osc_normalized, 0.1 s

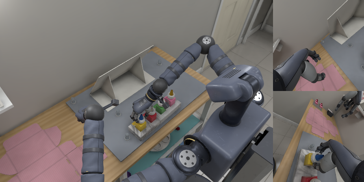R 421 104 990, 1 -1 -100, 32 95 0, 33, tips 14 21 124, 25 68 126, 6 70 125, -10 41 57, -21 41 52. L 493 349 1113, 1 0 -100, -100 10 -1, 48, tips 15 -15 125, 24 -78 126, 6 -78 125, -10 -41 66, -21 -39 59. Base. Camera -85 600 1985, 50 -45 -74, -67 -74 1

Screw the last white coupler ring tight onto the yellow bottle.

[0.000, 0.000, 0.000, -0.003, -0.002, -0.170, 0.63, 0.000, 0.000, 0.000, 0.000, 0.000, 0.000, 0.000, 0.000, 0.000, 0.000, 0.000, 0.000, 0.000, 0.000, 0.000, 0.000, 0.000, 0.000, 0.000, 0.000, 0.000, 0.01, 0.000, 0.000, 0.000, 0.000, 0.000, 0.000, 0.000, 0.000, 0.000, 0.000, 0.000, 0.000, 0.000, 0.000, 0.000, 0.000, 0.000, 0.000]
